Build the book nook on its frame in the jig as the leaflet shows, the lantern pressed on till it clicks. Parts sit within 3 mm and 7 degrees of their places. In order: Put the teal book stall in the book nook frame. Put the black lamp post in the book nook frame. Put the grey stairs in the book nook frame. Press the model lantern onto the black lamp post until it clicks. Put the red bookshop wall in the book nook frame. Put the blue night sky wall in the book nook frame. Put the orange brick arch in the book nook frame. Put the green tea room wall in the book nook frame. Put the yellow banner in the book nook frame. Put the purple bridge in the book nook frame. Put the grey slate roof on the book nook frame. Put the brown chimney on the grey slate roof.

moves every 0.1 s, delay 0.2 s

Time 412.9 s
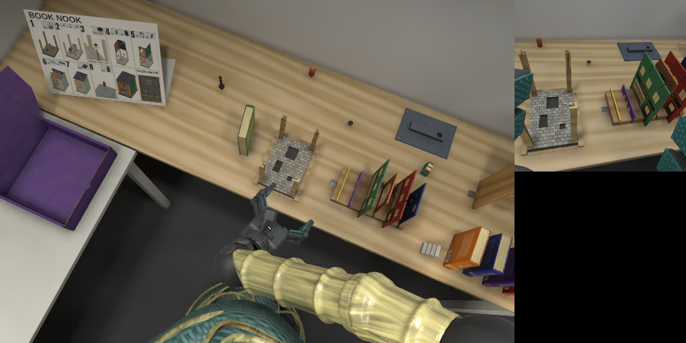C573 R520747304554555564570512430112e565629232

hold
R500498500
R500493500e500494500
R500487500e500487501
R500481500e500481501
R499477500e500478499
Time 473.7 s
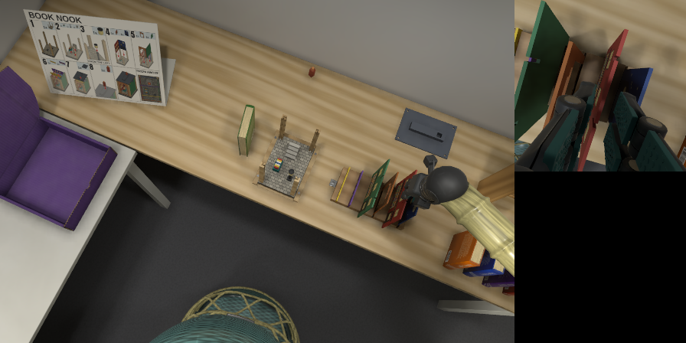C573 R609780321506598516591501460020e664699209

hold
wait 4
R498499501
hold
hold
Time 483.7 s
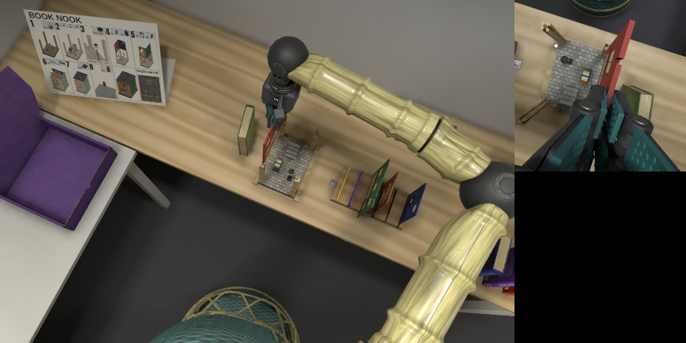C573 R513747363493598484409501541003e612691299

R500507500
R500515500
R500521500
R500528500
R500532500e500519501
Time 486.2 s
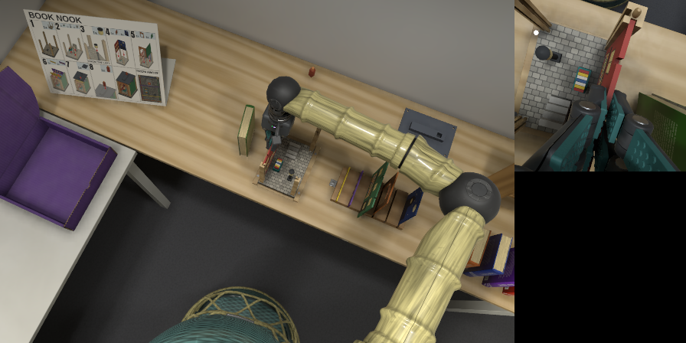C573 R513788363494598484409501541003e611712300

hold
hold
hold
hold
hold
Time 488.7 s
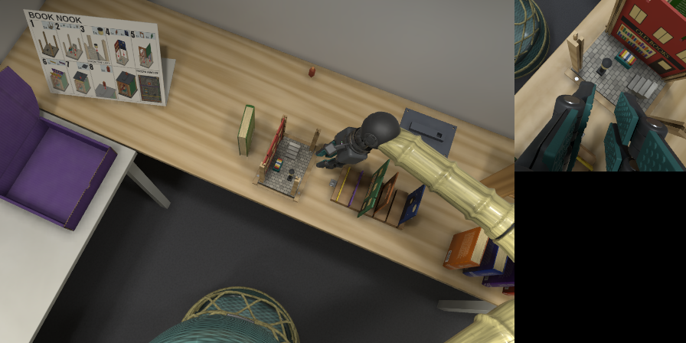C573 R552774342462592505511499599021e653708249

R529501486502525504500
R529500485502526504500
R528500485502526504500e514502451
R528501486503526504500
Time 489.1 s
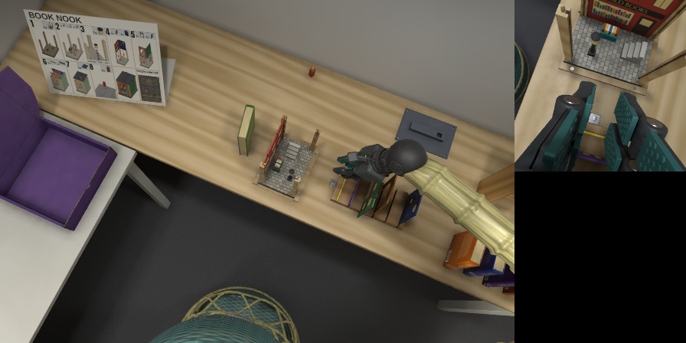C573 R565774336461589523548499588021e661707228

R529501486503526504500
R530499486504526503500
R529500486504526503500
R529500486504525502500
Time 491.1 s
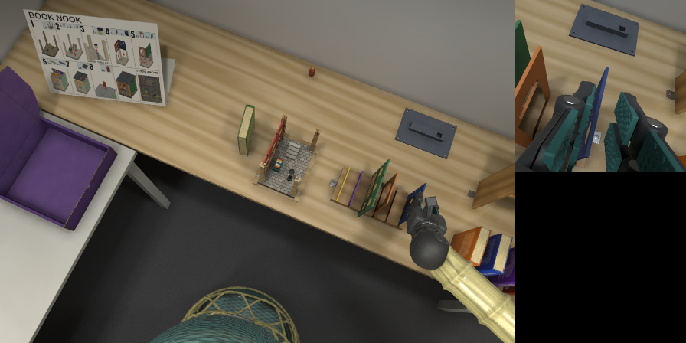C573 R615780312530573561591497459021e664707181

R500501501
R501504503
R502507506500500501500
R504510508501500501500
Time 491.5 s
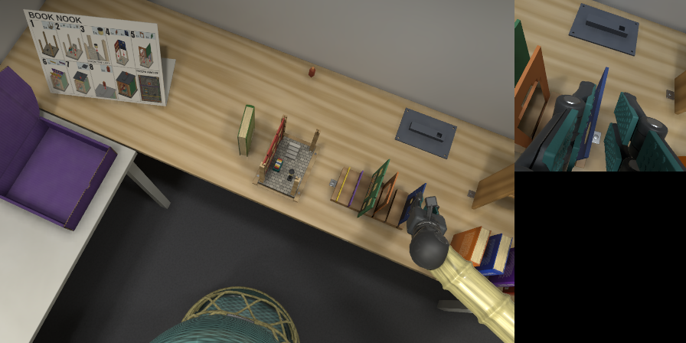C573 R615780312530574561591497459021e664708182

R506512510
R506514512501499501500e499509507
R506513511e499508507
R505512508
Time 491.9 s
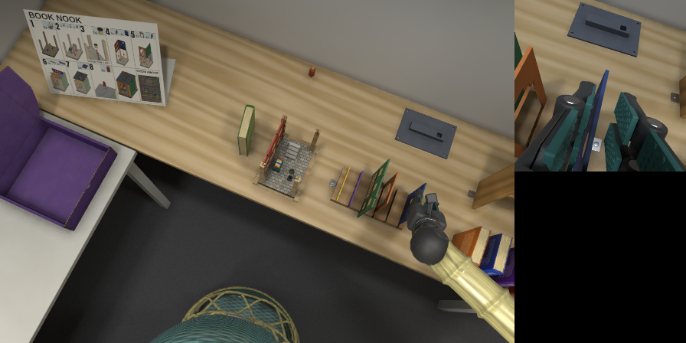C573 R618785317529573562591499459021e665710185

R503507506
R501504504
R500501502
hold
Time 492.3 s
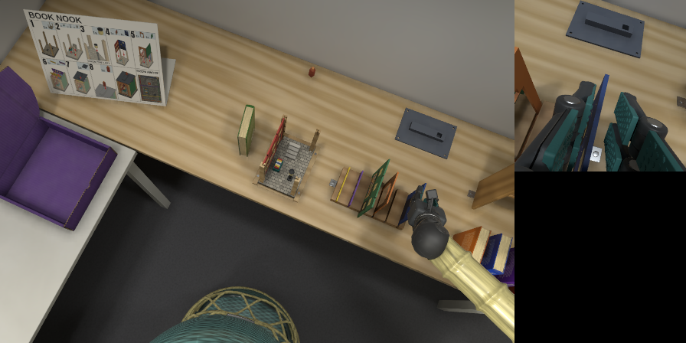C573 R619789320528573562591499459021e665711187

R499500500500500500479
hold
hold
hold
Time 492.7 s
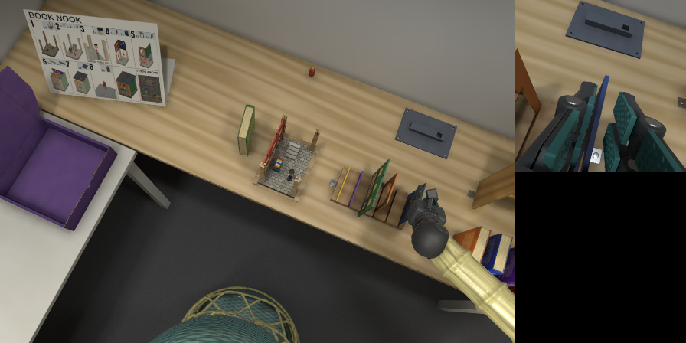C573 R619790320528573562591499459003e665711187

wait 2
R500497500
R500494500
R499488500
R499481500
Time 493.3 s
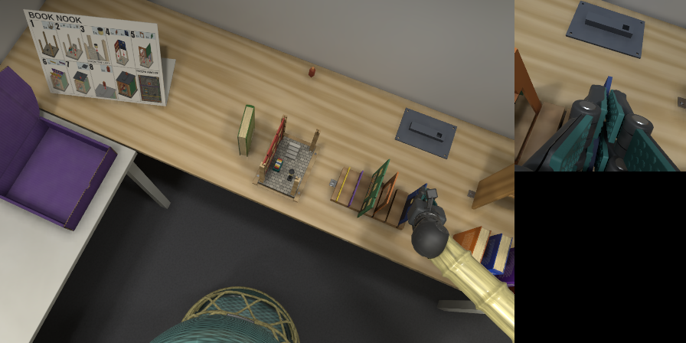C573 R620789320528573562591500459003e665711187

R499471500
R500462500
R500452501
R500446501
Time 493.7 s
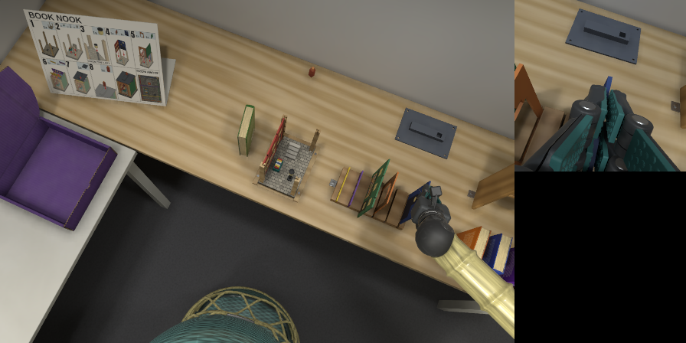C573 R619779320528573562591499460003e665708184

R498442502
R497442503501499500500
R492448507500496500500
R485456511500492500500
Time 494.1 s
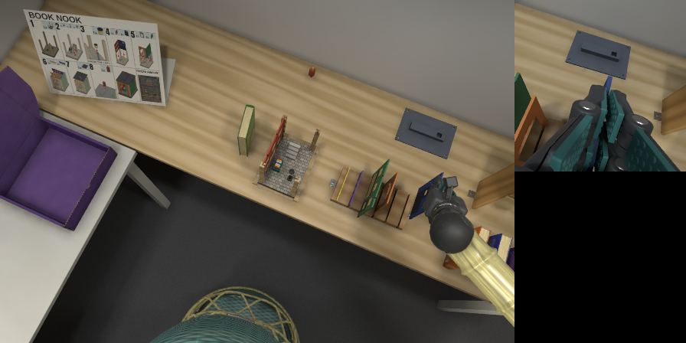C573 R619759320528573562591500460003e665704182

R476468517500488500500e502497517
R468478522500484500500e502499523
R459488527500479500500e502500530
R454495530501476500500e500500535
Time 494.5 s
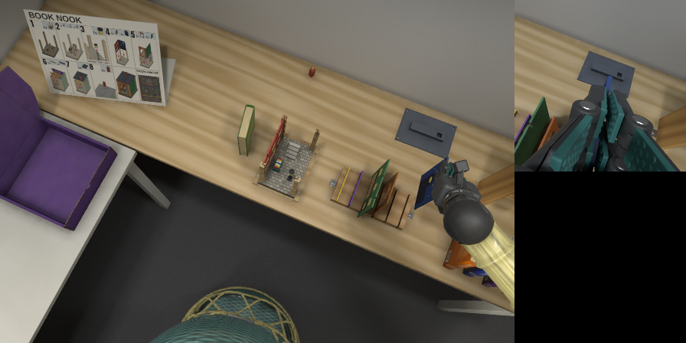C573 R611739326518574565596500473003e665701188

R450499532501475500500e499502539
R449500532500474500500e498503542
R449501532500474501500
R450500532501474501500
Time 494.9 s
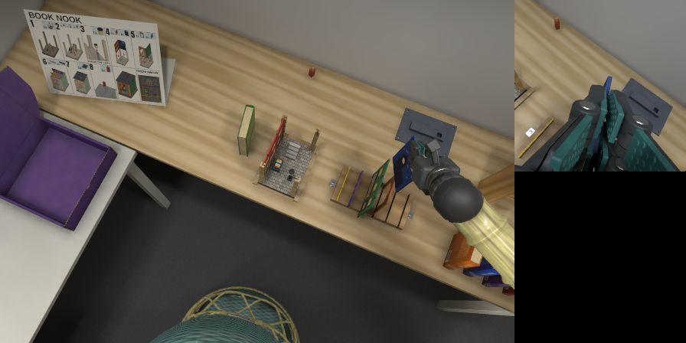C573 R592737339495574568600499507003e665701205

R449500532501474500500
R450501531500474500500e488504552
R450500532500475501500e485506554
R450501532500475501500e483505554
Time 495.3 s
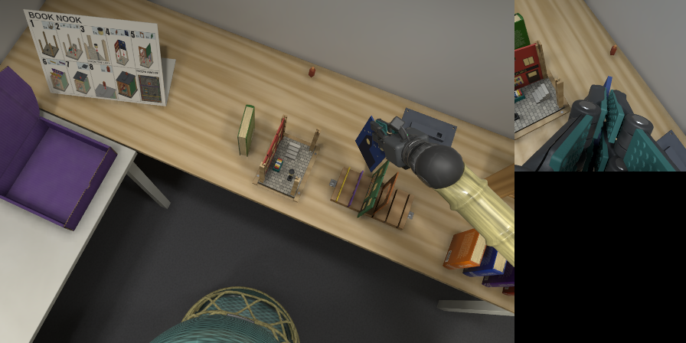C573 R573737351473574562591500540003e663701221

R450501531501475500500e478506557
R451501530501475500500e476509555
R455502527500477500500e474510552
R461503523500481500500
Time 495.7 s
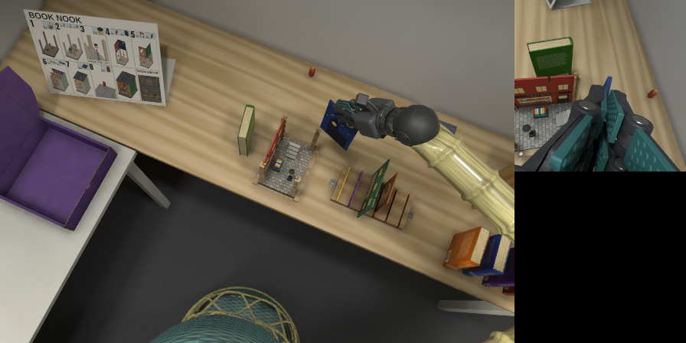C573 R552737365451574547570500572003e655703245

R471506517500486500500
R479504513501489501500
R488504507501494501500
R494504503500498500500
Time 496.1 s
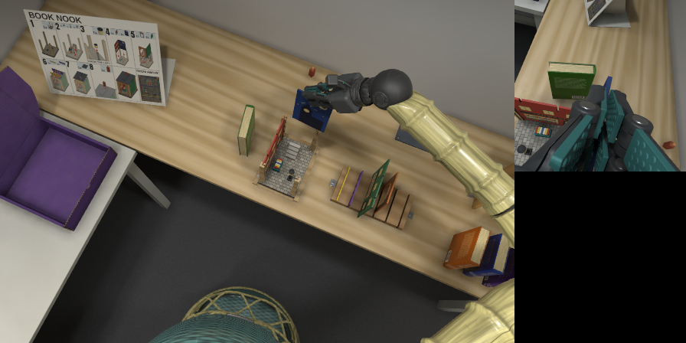C573 R535739375440574531546501589003e645707264

hold
hold
hold
R500501500
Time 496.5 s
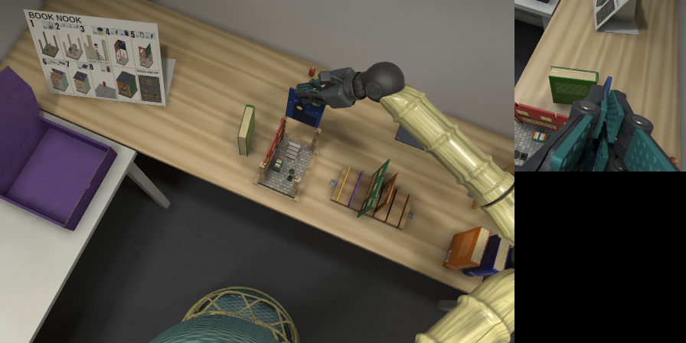C573 R532741377438573527541501591003e642709268

R500503500
R500505499
R500506499
R500505499
R500504499
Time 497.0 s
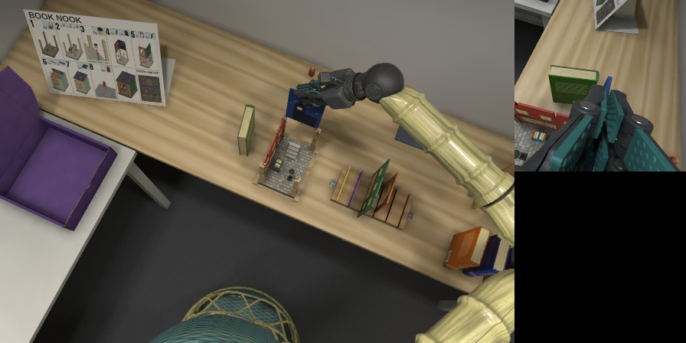C573 R532742377438573527541501591003e643709268

R500504500
R500504500
R499505500
R499505500
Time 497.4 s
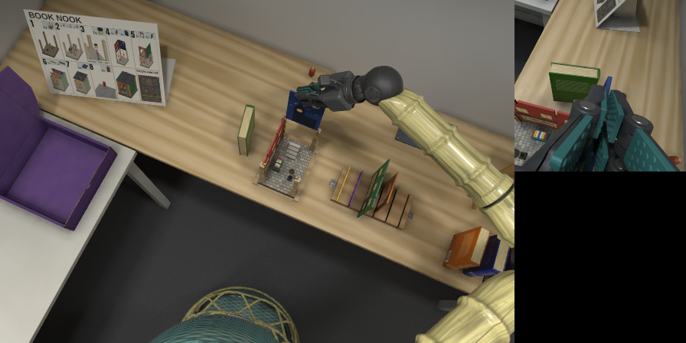C573 R532744377438573527541501591003e643710267

hold
hold
R500504500
R500508500
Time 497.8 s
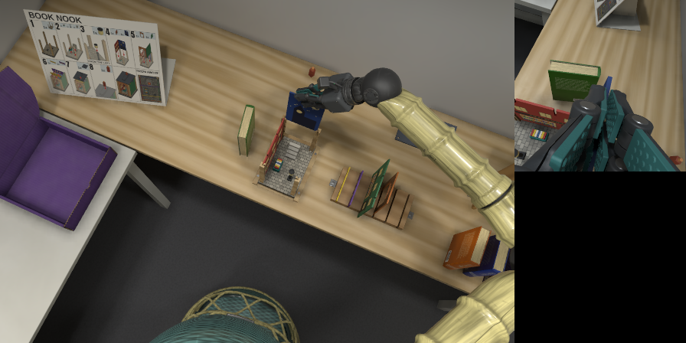C573 R532746377438573527541501591003e643711267

R500515500
R500521500
R500528499
R500532500e499517498
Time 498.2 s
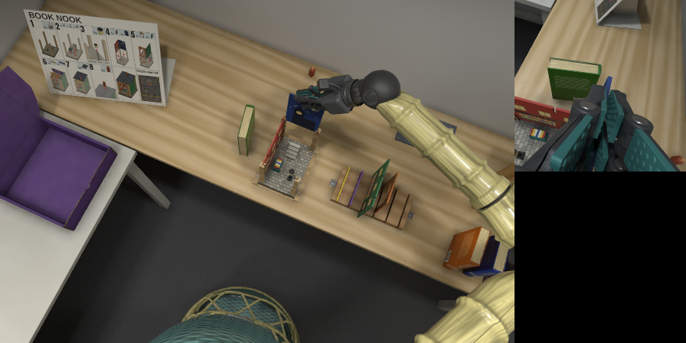C573 R532751377438573527541501591003e643713267

R500534500
R500534500
R500534500
R500533500
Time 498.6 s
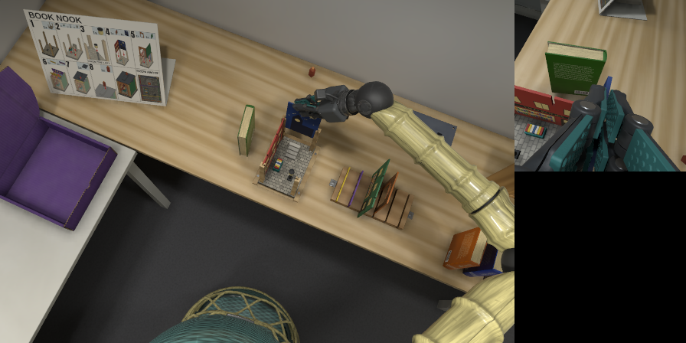C573 R533765377438573527541501591003e642720267

R500532500
R500529500
R501524500
R500519500e498513498
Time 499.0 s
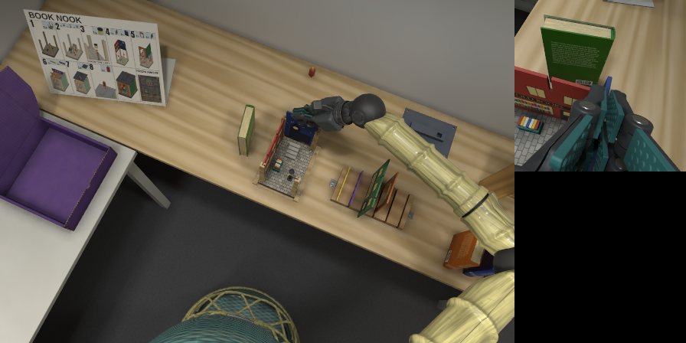C573 R533779377438573527541501591003e641726266

R500512500e498510499
R501508500e499504500
R501504500
R501502500
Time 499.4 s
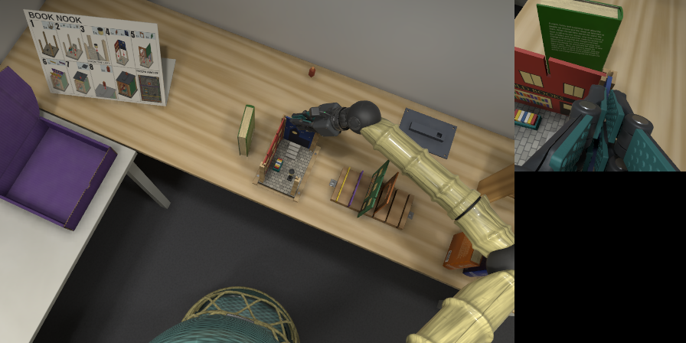C573 R533786377438573527541501591003e640730266

hold
hold
R500500500
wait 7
R500500500500500500510
R500500500500500500509
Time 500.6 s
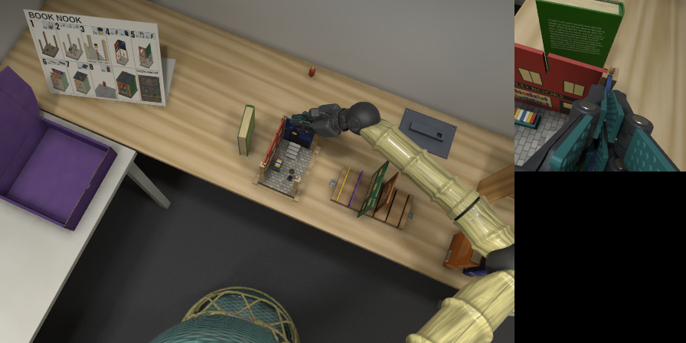C573 R533787377438573527541501591003e640730266

hold
hold
hold
hold
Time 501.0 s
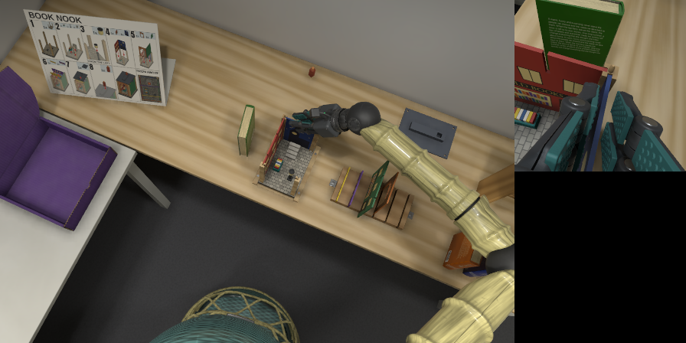C573 R533787377438573527541501591015e640730266

R500495500
R500489500
R502481498501501500500
R505475496500504500503
R511473491500508500500
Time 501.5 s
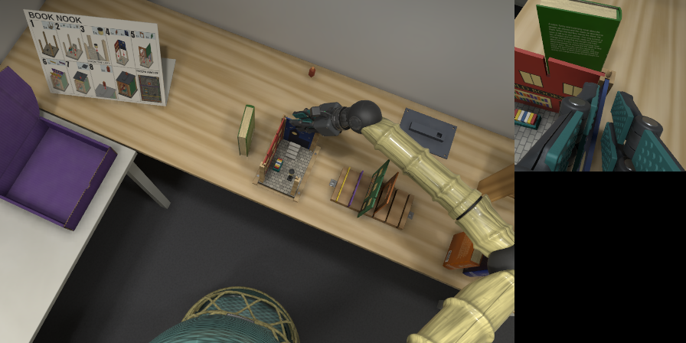C573 R533782377438573528541500591015e641727265

R517476486500512499500
R525483480500517499500e522483468
R531489476500521500500e523488461
R534497472500524500500e523492456
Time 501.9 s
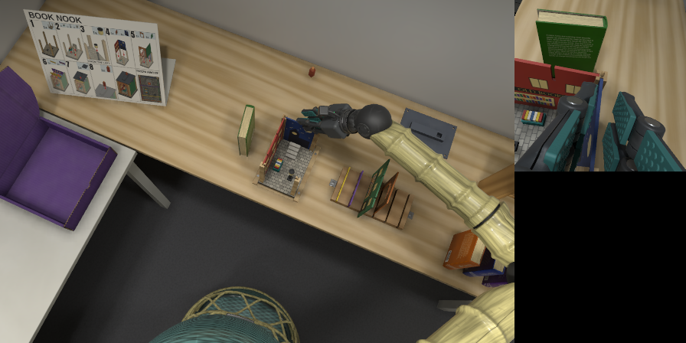C573 R539773373443574537554500584018e646721260

R536500471501525500500e520496455
R537502471500526500500e518500455
R537502471500526500500e514501459
R537503470500527499500e512502461
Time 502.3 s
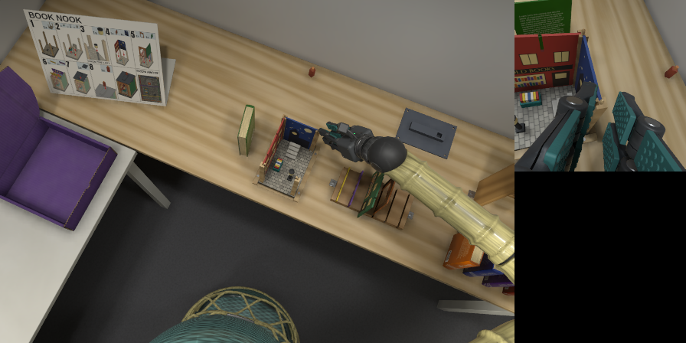C573 R554772360460573555580499560018e655717242

R538502470500527499500e509502464
R538502470499527499500e508503466
R538503471499527500500
R538504471500527499500
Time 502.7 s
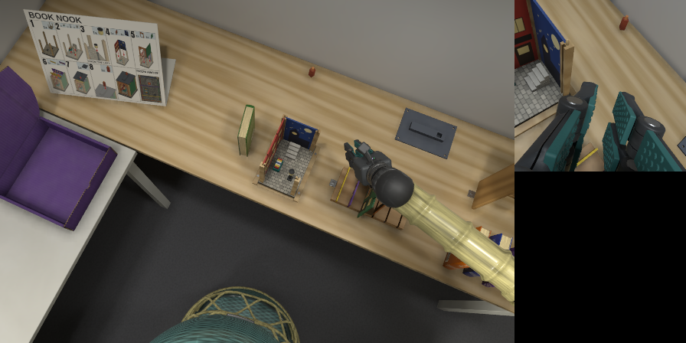C573 R573772346488573567598498519018e661718220

R537503470500527499500
R535505472499525499500
R532508475499522499500
R526510480499518499500
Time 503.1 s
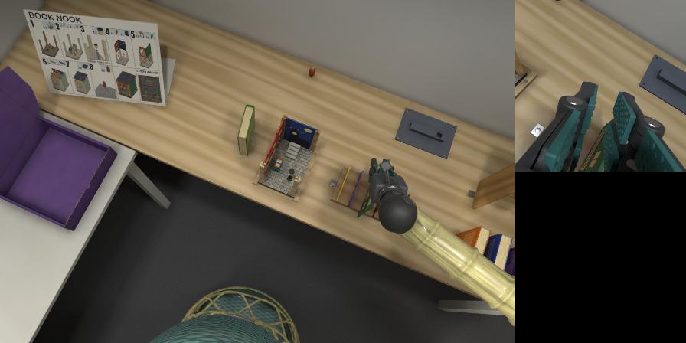C573 R587773334512573567599498485018e663718211

R519510485499514499500e500506493
R511510491499509499500
R505509496499505500500
R502505499
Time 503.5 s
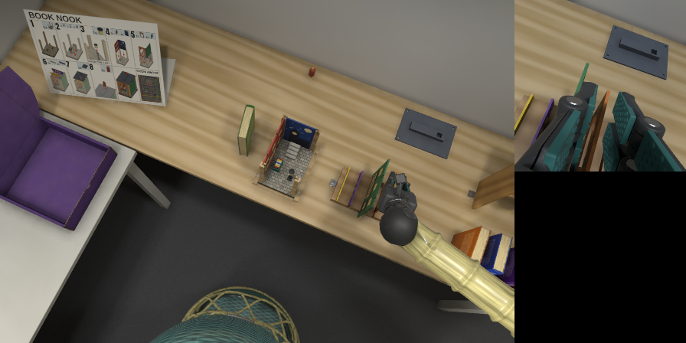C573 R597778326529573562592497461018e664719205

hold
hold
hold
R500502501
R501506502
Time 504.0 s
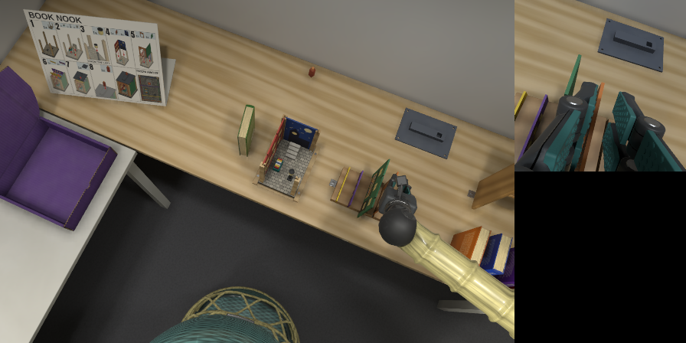C573 R598779325529573561591497459018e664719205

R502511504
R503515505500500501500
R503517506
R503516505501500501500
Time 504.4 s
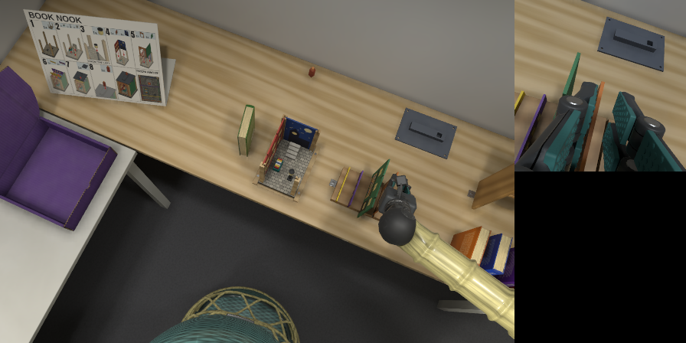C573 R599782326530573561591497459018e663720205

R502512504
R502508502
hold
hold
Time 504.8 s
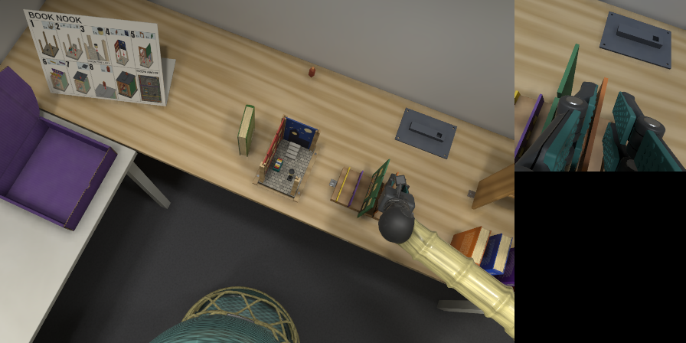C573 R600789329528573562591499459018e663722206

R499499500500500500482
hold
hold
hold
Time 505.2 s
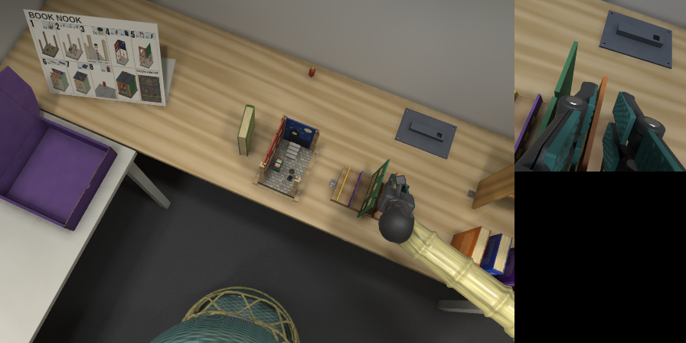C573 R601789329528573562591499459008e663722206

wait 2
R500498500
R500494500
R499488500
R499482500
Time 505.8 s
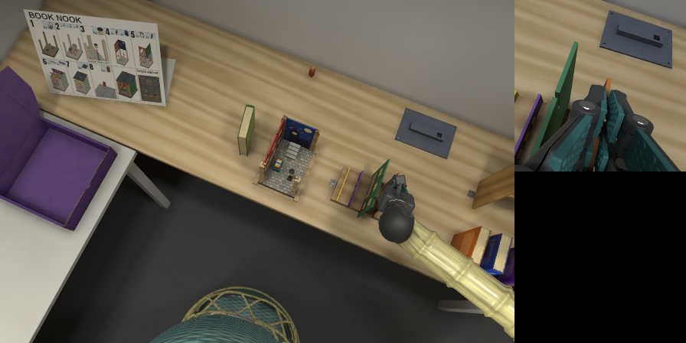C573 R601789329528573562591499459003e663722206

R499471500
R500461500
R499452500e502487496
R499447501e502488497
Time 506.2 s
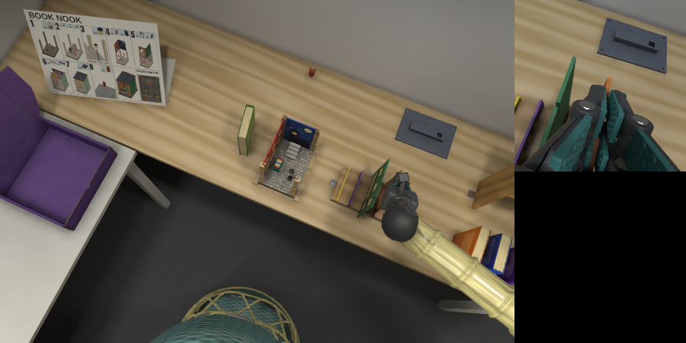C573 R601779329528573562591499459003e664717205

R499443501500499500500
R497442501
R491448501500496500500
R484457503500492500500
